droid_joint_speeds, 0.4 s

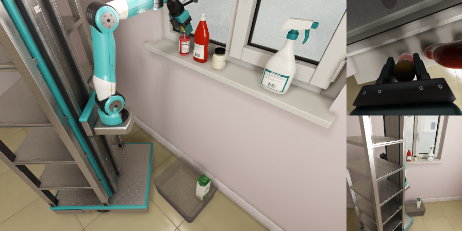R joints -40 5 87 3 59 0, 593 195 1108, 40 30 -87, 61 -80 0, 42. Torso joints 498. Camera 540 -821 1452, -2 74 -67, 100 0 -3

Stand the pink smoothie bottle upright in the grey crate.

[0.00, 0.00, 0.00, 0.00, 0.00, 0.00, 0.59, 0.000]
